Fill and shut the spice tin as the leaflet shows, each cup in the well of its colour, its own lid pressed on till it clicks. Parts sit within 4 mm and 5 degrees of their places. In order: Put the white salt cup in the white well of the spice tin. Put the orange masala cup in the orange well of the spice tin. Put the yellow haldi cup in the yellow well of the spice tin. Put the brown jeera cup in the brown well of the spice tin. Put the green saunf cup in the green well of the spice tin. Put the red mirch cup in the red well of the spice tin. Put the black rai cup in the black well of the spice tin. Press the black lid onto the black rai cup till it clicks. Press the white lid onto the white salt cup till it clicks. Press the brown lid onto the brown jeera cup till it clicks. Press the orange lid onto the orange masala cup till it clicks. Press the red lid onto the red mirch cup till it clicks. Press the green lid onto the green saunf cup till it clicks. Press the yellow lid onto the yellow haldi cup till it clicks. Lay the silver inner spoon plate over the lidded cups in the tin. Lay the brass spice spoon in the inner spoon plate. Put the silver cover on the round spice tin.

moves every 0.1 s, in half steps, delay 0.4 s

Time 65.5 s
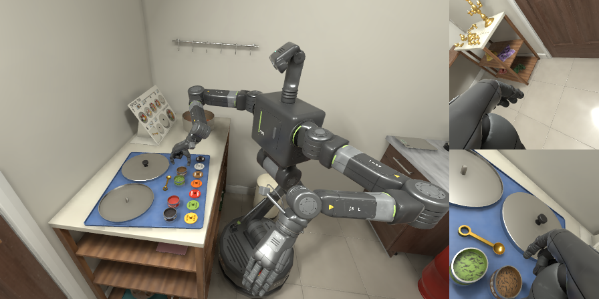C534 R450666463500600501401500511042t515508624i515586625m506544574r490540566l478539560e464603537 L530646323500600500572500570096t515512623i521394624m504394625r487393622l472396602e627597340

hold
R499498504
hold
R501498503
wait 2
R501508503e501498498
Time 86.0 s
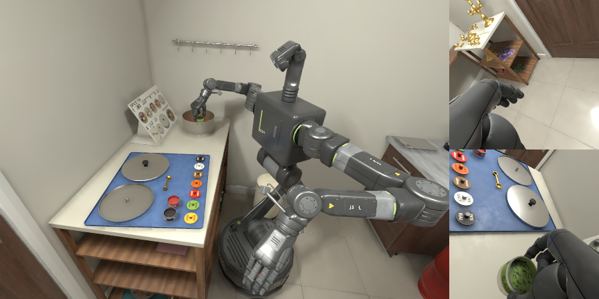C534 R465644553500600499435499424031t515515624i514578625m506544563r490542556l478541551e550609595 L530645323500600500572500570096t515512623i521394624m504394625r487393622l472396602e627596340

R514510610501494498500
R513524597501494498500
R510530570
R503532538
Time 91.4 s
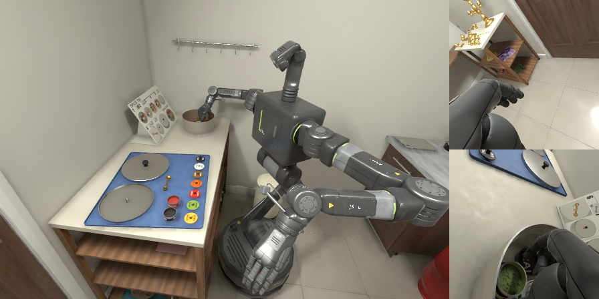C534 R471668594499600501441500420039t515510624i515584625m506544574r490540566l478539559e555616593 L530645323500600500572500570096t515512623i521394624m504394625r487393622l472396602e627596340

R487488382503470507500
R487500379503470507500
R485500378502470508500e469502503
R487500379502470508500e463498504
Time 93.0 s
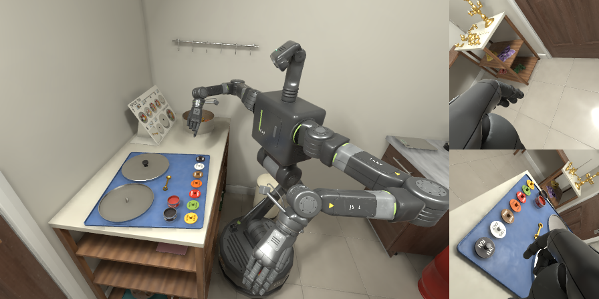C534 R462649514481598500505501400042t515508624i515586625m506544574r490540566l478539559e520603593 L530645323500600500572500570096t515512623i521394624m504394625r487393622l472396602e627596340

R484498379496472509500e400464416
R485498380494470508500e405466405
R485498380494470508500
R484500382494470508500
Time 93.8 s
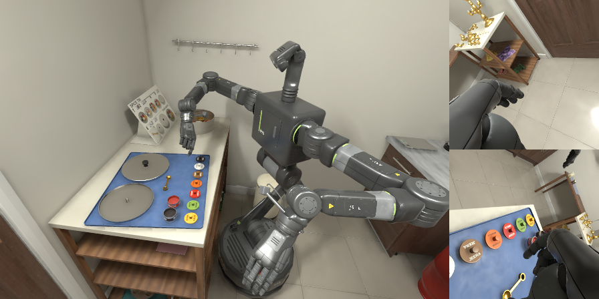C534 R457649466473595487545500411042t515508624i515586625m506544574r490540566l478539559e479589565 L530645323500600500572500570096t515512623i521394624m504394625r487393622l472396602e627596340

R486512383493472507500e466520387
R487526389493472507500e474538387
R487540396493474507500e483546391
R490562416494478505500e492558407
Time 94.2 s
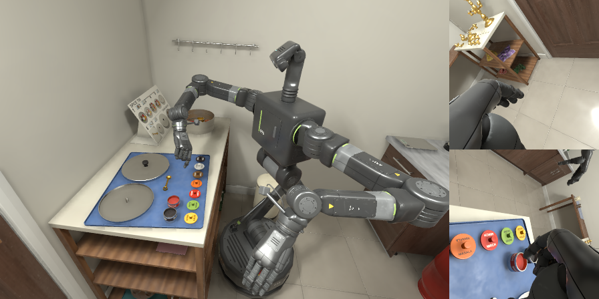C534 R454650442473594479562500421042t515508624i515586625m506544574r490540566l478539559e466589543 L530645323500600500572500570096t515512623i521394624m504394625r487393622l472396602e627596340

R491566440495484504500e498554428
R494560469496490502500e502544458
R497542491
R499518502
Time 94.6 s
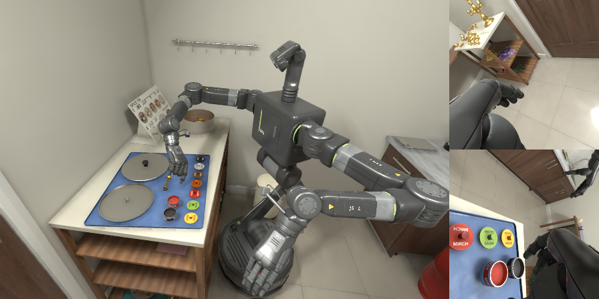C534 R452655419474592470576500435042t515508624i515586625m506544574r490540566l478539559e461596521 L530646323500600500572500570096t515512623i521394624m504394625r487393622l472396602e627596340

R502508504
hold
hold
hold
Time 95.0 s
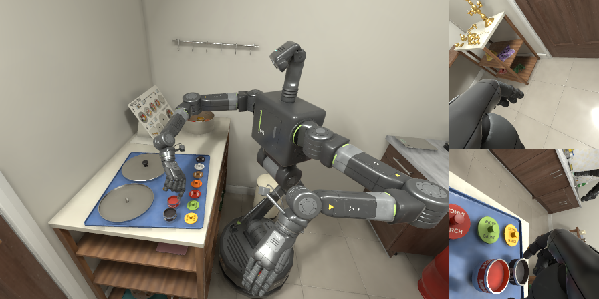C534 R451665410475591466581500441042t515508624i515586625m506544574r490540566l478539559e461604511 L530645322500600500572500570096t515512623i521394624m504394625r487393622l472396602e627595340

hold
R501498506
hold
R501498506
hold
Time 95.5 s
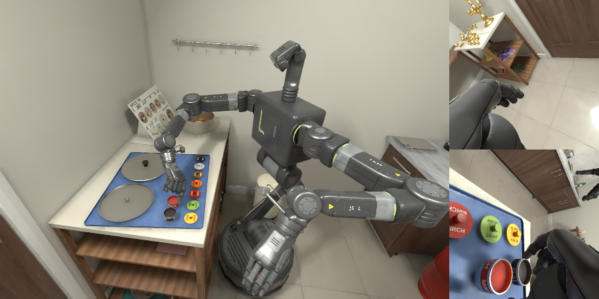C534 R451667410475590465581500441042t515508624i515586625m506544574r490540566l478539559e461605511 L530646323500600500572500570096t515512623i521394624m504394625r487393622l472396602e627595340

hold
hold
R501508503
R501520503
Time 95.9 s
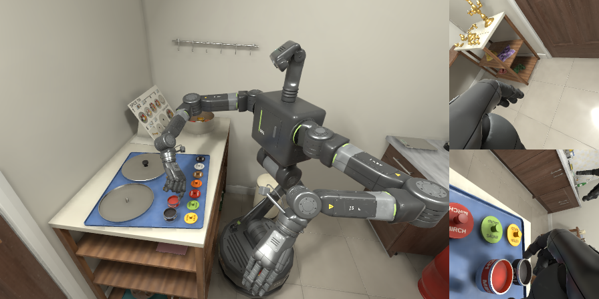C534 R451667410475590465581500441042t515508624i515586625m506544574r490540566l478539559e461605511 L530646323500600500572500570096t515512623i521394624m504394625r487393622l472396602e627595340

R502538504
R501548503
R501544503
R501532503500500500500
R502514501
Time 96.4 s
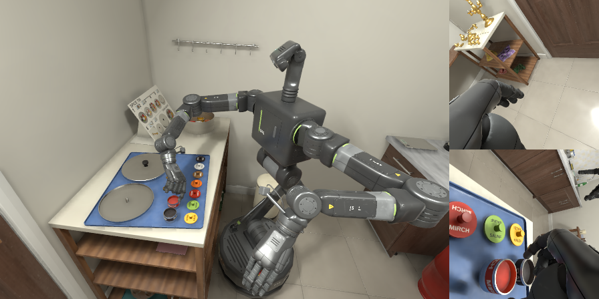C534 R451670410475590465581500441042t515508624i515586625m506544574r490540566l478539559e461606511 L530645323500600500572500570096t515512623i521394624m504394625r487393622l472396602e627595340

hold
hold
Rt500503500i500498500
Rt500505500i500495500
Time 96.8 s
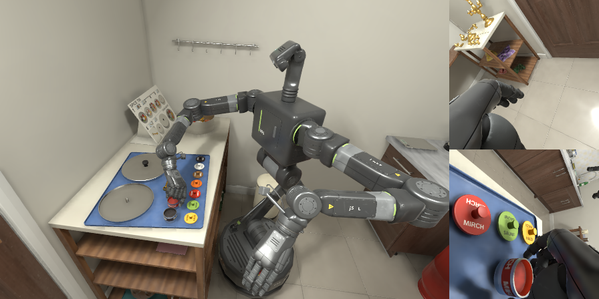C534 R451678411475591466581500441042t515508624i515586625m506544574r490540566l478539559e462612510 L530646323500600500572500570096t515512623i521394624m504394625r487393622l472396602e627595340

hold
Rt500504500i500495500
Rt500503500i500495500
Rt500503500i500495500
Ri500497500
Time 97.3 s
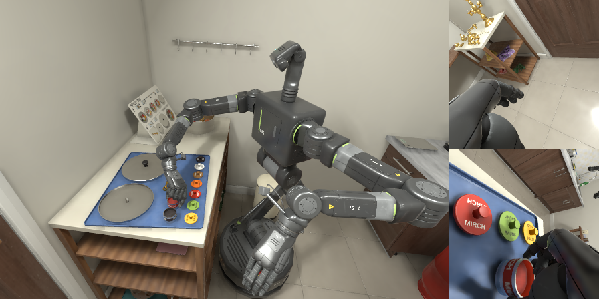C534 R451678410475591466581500441037t515511624i515583625m506544574r490540566l478539559e462612510 L530645323500600500572500570096t515512623i521394624m504394625r487393622l472396602e627595340

Rt501510499i501490499m500500498r500500498l501500498
Rt502518498i502483497m500500497r500500497
Rt502520497i502480496m500500497l501500497
Rt501522496i502479495m500500497r500500497
Ri502479496m500500497r500500497l501500498
Rm500500497l500500498
Rm500500497r500500497l500500498
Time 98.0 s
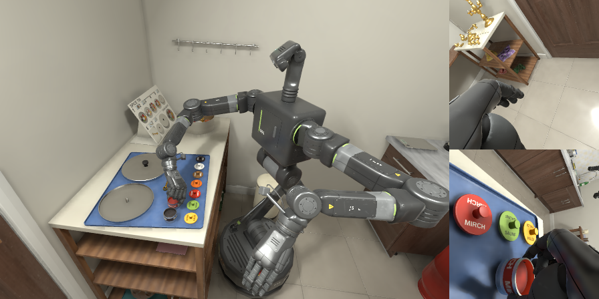C534 R451678411475591466581500441031t515514624i515578625m506544572r490540564l479539558e462612510 L530646323500600500572500570096t515512623i521394624m504394625r487393622l472396602e627595340

hold
Rm500500497r500501497l500501498
R501492503
R501478503m500500497r500501498l500501498
R499452502e493466503
R499424504e492446509
R501402513500502500500m500501499r500501499l500501499
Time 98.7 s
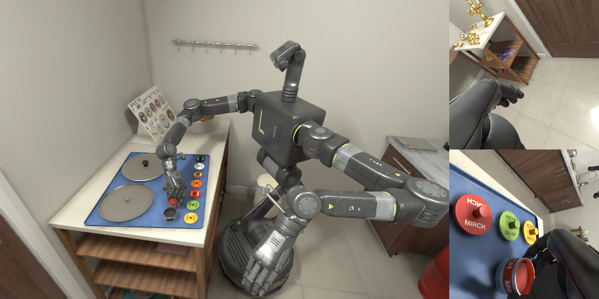C534 R451678411475591466581500441031t515515624i515577625m506544566r490540559l479540554e462612510 L530646323500600500572500570096t515512623i521394624m504394625r487393622l472396602e627595340

R501388527500506500500
R500392549500510500500
R498406574500516500500r499501499e506442579
R497428595501520498500e515444601
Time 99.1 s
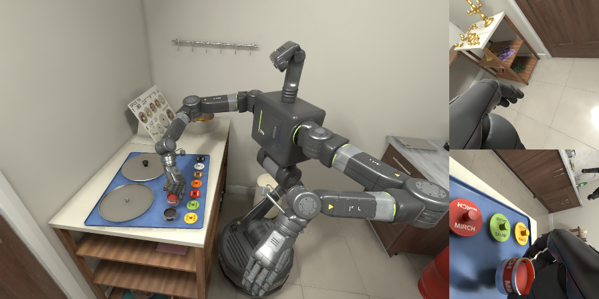C534 R451670411475590466581500441030t515515624i515578625m506544563r490541557l478541552e461606511 L530646323500600500572500570096t515512623i521394624m504394625r487393622l472396602e627596340

R497452610501524498500 Le500500500
R498474618500526500500
R499492621501526498500e541492616
R497494620500526500500e549494612
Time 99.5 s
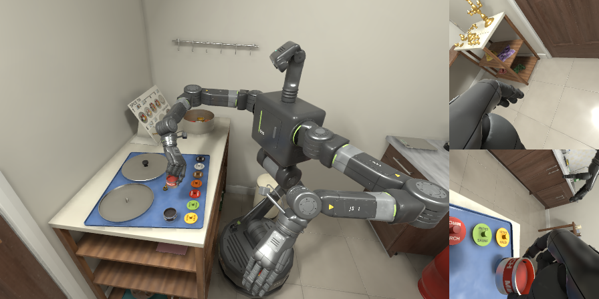C534 R450650419472590467577501436031t515515624i515578625m506545563r490542556l478542551e461595522 L530646322500600500572500570096t515512623i521394624m504394625r487393622l472396602e627596340

R496498621501526498500e559500611
R495500623500528500500e567510607
R495500623501528498500e575514603
R495498620500526500500e582516596
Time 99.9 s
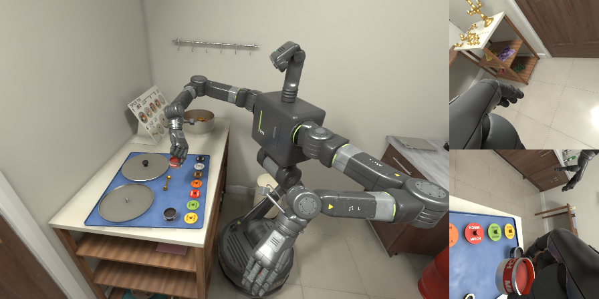C534 R450644439468590472566500425031t515515624i515578625m506545563r489543556l478542551e467589545 L530646323500600501572500570096t515512623i521394624m504394625r487393622l472396602e627596340

R496500619501526498500
R496500619501526498500
R496498621501528498500
R495498620500526500500
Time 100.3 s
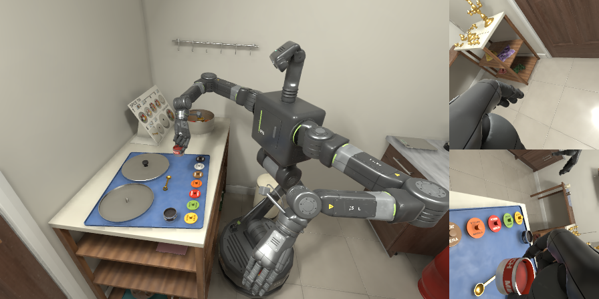C534 R449644463463590478551500414031t515515624i515578625m506545563r489543556l478542551e480590567 L530646323500600500572500570096t515512623i521394624m504394625r487393622l472396602e627596340

R495498620502526501500
R496500619503526499500
R494500618501528498500
R493500619501528498500e589534525
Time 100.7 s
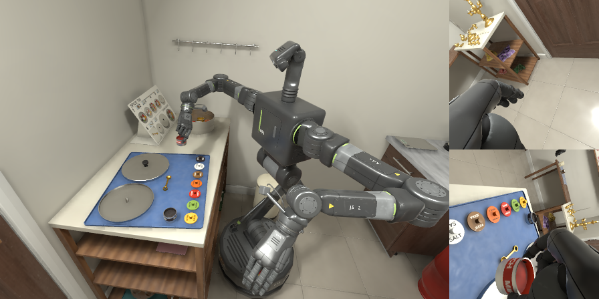C534 R448644490460591486533500405031t515515624i515578625m506545563r489543556l478542551e498596583 L530645323500600500572500570096t515512623i521394624m504394625r487393622l472396602e627596340

R493500619500526500500
R494498618500526500500
R493500619501528498500
R493498619503528499500
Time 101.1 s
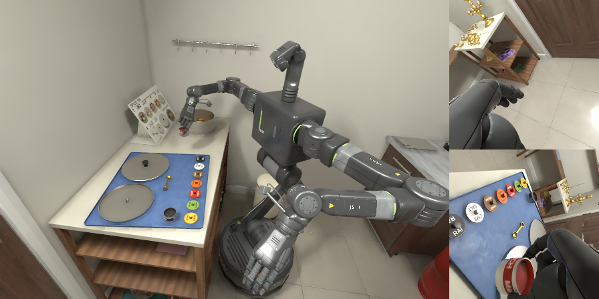C534 R448643514458591493515500401031t515515624i515578625m506545563r489543556l478542551e517601592 L530645323500600500572500570096t515512623i521394624m504394625r487393622l472396602e627596340

R493500619503526499500e548518501
R494500618501526498500
R494498615500526500500
R492498616500528500500
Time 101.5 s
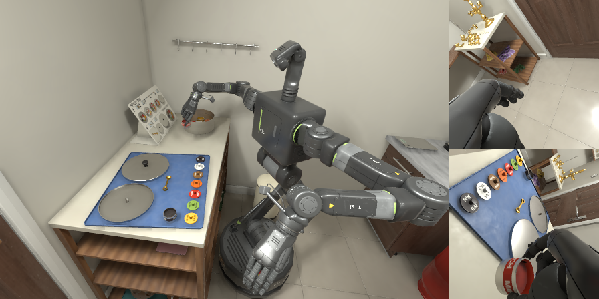C534 R447643538458591501496499400031t515515624i515578625m506545563r489543556l478542551e533607595 L530645323500600500572500570096t515512623i521394624m504394625r487393622l472396602e627595340

R494498618502528501500e523506499
R493498619503528499500e513506499
R493498619503526499500e506504499
R494500618501526498500
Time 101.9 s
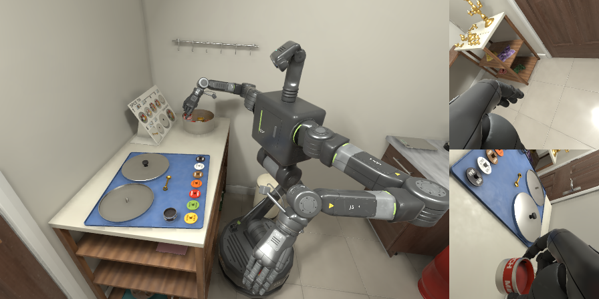C534 R446644559459591508480500402031t515515624i515578625m506545563r489543556l478542551e542610595 L530645323500600500572500570096t515512623i521394624m504394625r487393622l472396602e627596340

R491500618500528500500
R491510611502526501500
R492520599502524501500
R495530574503518499500
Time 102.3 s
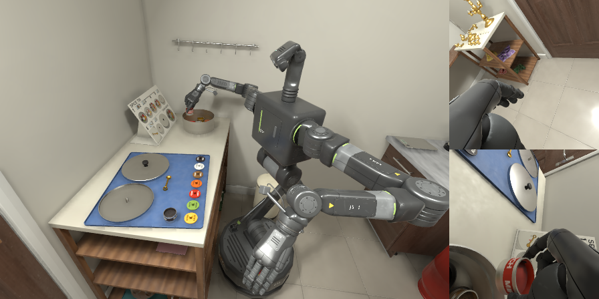C534 R445644586461591517461500408031t515515624i515578625m506545563r489543556l478542551e545611595 L530645323500600500572500570096t515512623i521394624m504394625r487393622l472396602e627596340

R496532541
R497524515502504501500
R499510502
hold
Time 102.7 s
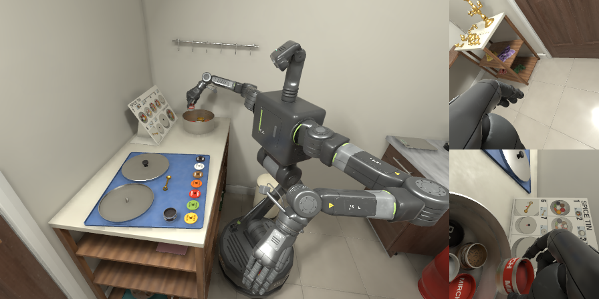C534 R444646609465591523445499416031t515515624i515578625m506545563r489543556l478542551e542610595 L530645323500600500572500570096t515512623i521394624m504394625r487393622l472396602e627596340

hold
hold
hold
R498498496
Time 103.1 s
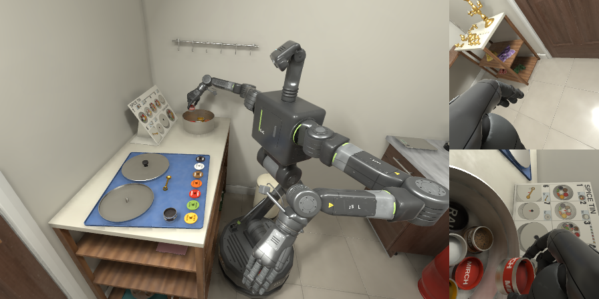C534 R444651615466591525441500419031t515515624i515578625m506545563r489543556l478542551e541611595 L530645323500600500572500570096t515512623i521394624m504394625r487393622l472396602e627596340

R497498493
R498498492
hold
hold
hold
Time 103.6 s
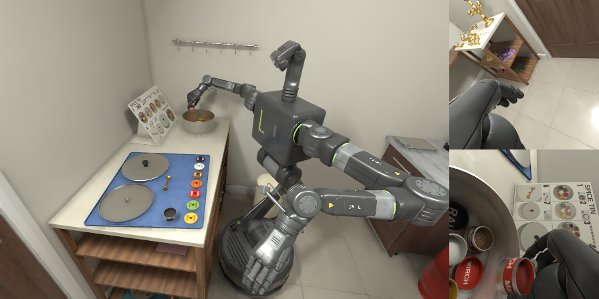C534 R444651615465590525441500419031t515515624i515578625m506545563r489543556l478542551e542611595 L530645323500600500572500570096t515512623i521394624m504394625r487393622l472396602e627596340

R498510499
R498524499499500497500
R498548499
R498566499
R498582499e500532493
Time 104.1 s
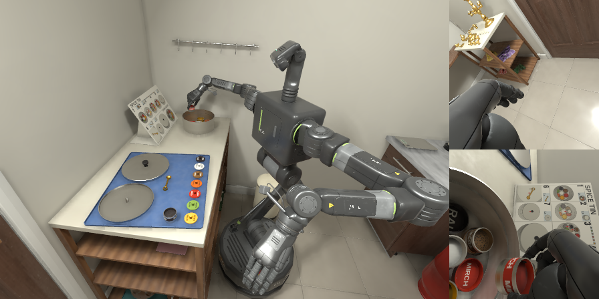C534 R444651615465590525441500419031t515515624i515578625m506545563r489543556l478542551e542611595 L530645323500600500572500570096t515512623i521394624m504394625r487393622l472396602e627596340

R498584499
R499574497
R499556497
R499538497
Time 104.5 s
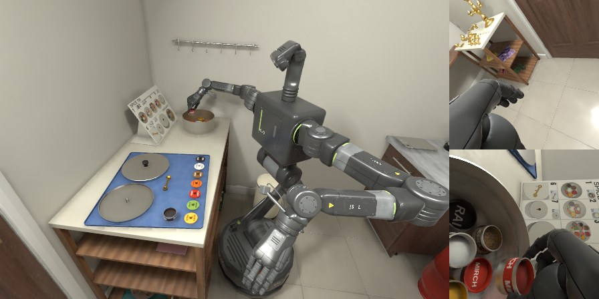C534 R444660615467591525441500419031t515515624i515578625m506545563r489543556l478542551e541613595 L530645323500600500572500570096t515512623i521394624m504394625r487393622l472396602e627596340

R499526497
R499512497
hold
hold
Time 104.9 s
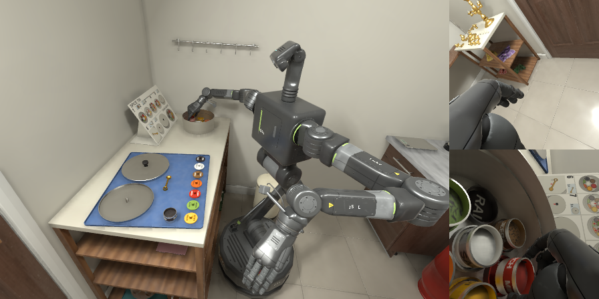C534 R443675615467591525441500419031t515515624i515578625m506545563r489543556l478542551e540618593 L530645323500600500572500570096t515512623i521394624m504394625r487393622l472396602e627596340

Rt501511499i501489499
Rt501500500i500499500
Rt500499500i500501500
Rt500499500i500501500
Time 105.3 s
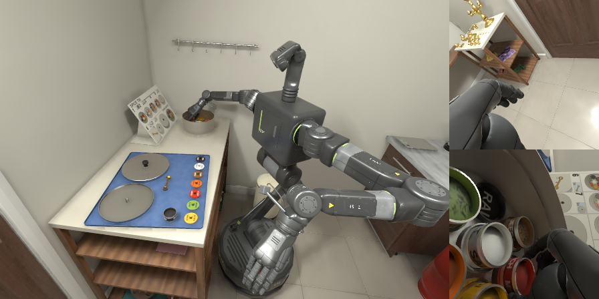C534 R444678615466591525441500419033t515514624i515579626m506545563r489543556l478542551e539620593 L530645323500600500572500570096t515512623i521394624m504394625r487393622l472396602e627596340

Rt500498500i500502500
Rt500498500i500502500
Rt500496500i500504500m500499504r500500503l500499503
R498498499t500497500m500499506r500499504
Ri500502500m500500506r500498507l501498506
Rm500500506r500499503l501499503
Rm500500505r500500502l500500503
Rm500499504r500500502l500500502
Rt500501500
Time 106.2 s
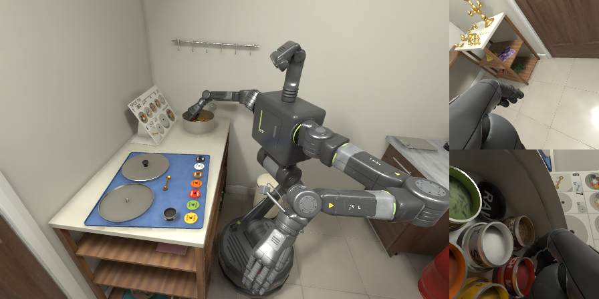C534 R444678615466591525441500419039t514510624i515583626m506544567r490542559l478541554e539620593 L530645323500600500572500570096t515512623i521394624m504394625r487393622l472396602e627596340

Rr500500502
Rm500500501r500500502l501500501
R499496497t501500500i500501500
R499486497l501500501
R498470499r500499501
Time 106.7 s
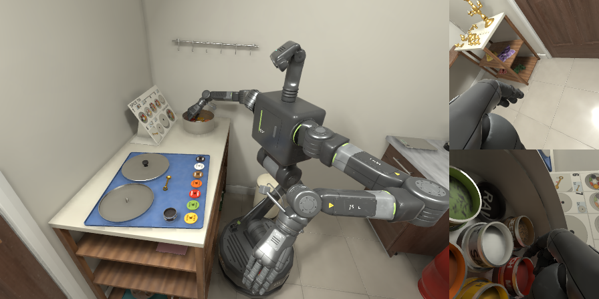C534 R443678615466591525441500419039t515510624i515583626m506543574r490541564l478540558e539620593 L530645323500600500572500570096t515512623i521394624m504394625r487393622l472396602e627596340

R498440499
R498412496t499498500i500502500
R500392490
R500390478i500501500
R500410447498496499500t500499500
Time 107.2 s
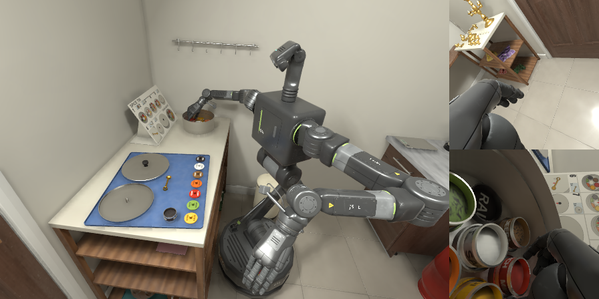C534 R444675615466591525441500419039t515510624i515584626m506543574r490540566l479539559e540619593 L530645323500600500572500570096t515512623i521394624m504394625r487393622l472396602e627596340

R500438412498494496500
R501470389497492493500
R501488379496492492500e510498500
R502498377495492494500e507498500
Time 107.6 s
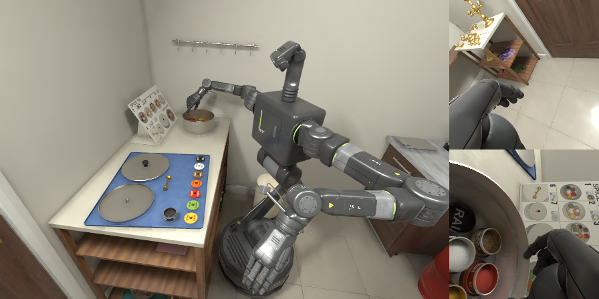C534 R444654612466591525441500419041t515508624i515586626m506543574r490540566l479539559e542612595 L530645323500600500572500570096t515512623i521394624m504394625r487393622l472396602e627596340

R499498378495492494500e502494501
R500500376496492495500e492490502
R501498379496490495500
R502500377495490494500
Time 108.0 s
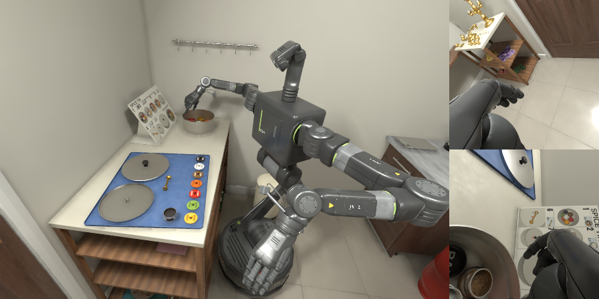C534 R444649594469592522445501416042t515508624i515586626m506543574r490540566l479539559e545610595 L530645323500600500572500570096t515512623i521394624m504394625r487393622l472396602e627596340

R502498377495492494500
R501498379495492494500e457488499
R502498377497492493500e448488498
R499498378497492493500e436488494
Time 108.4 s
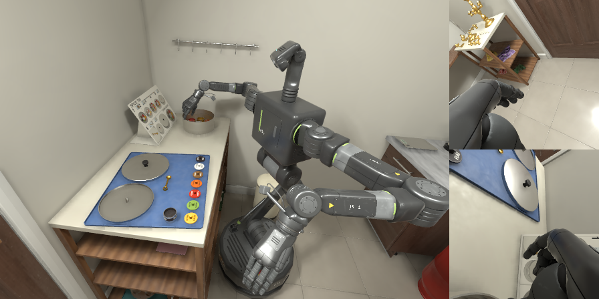C534 R445649569471594518450501414042t515508624i515586626m506543574r490540566l479539559e544608595 L530645323500600500572500570096t515512623i521394624m504394625r487393622l472396602e627596340

R500500376496490495500
R502500377496490495500
R502500377497492493500
R501498379497492493500
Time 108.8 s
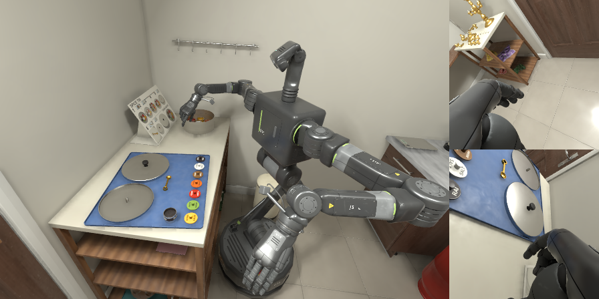C534 R446649542475596514455501411042t515508624i515586626m506543574r490540566l479539559e535605595 L530645323500600500572500570096t515512623i521394624m504394625r487393622l472396602e627596340

R501498379496492492500
R501498379496492495500
R501498379496492495500
R502500377496492495500e398476437
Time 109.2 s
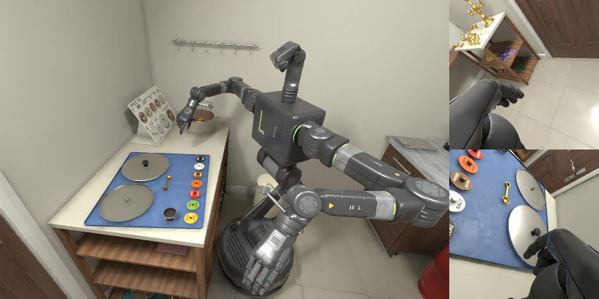C534 R446649518478597511460501408042t515508624i515586626m506543574r490540566l479539559e520601593 L530645323500600500572500570096t515512623i521394624m504394625r487393622l472396602e627596340

R501500379497492493500e401476429
R502498377497492493500e406476418
R503500380497490493500e413482411
R502496377496490495500e420482405
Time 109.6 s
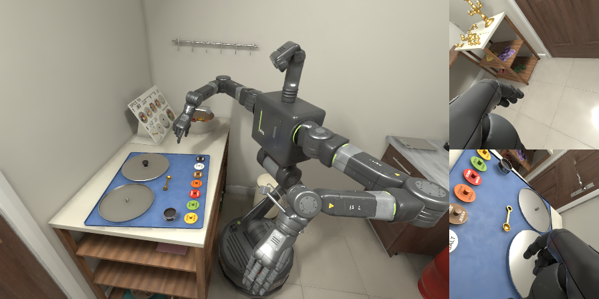C534 R447649494482598507466501406042t515508624i515586626m506543574r490540566l479539559e500597584 L530645323500600500572500570096t515512623i521394624m504394625r487393622l472396602e627596340

R502498377496492495500e427484398
R504500379497492493500
R502498382497492493500
R502500382497492493500
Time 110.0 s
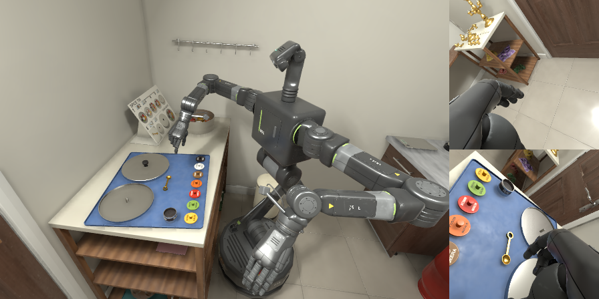C534 R448649470486599505472501404042t515508624i515586626m506543574r490540566l479539559e481593568 L530645323500600500572500570096t515512623i521394624m504394625r487393622l472396602e627596340

R503498380497492493500
R503500380497492493500e470498385
R503500383496492495500
R503506383496492495500
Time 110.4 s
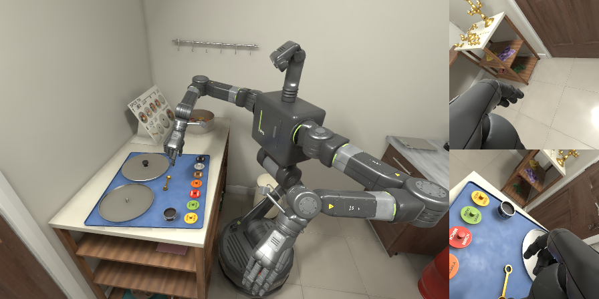C534 R448649445490599503477501403042t515508624i515586626m506543574r490540566l479539559e468591547 L530645323500600500572500570096t515512623i521394624m504394625r487393622l472396602e627596340

R502514385496492495500
R503526387497492493500
R502538395498492496500e510532388
R502558413498494496500
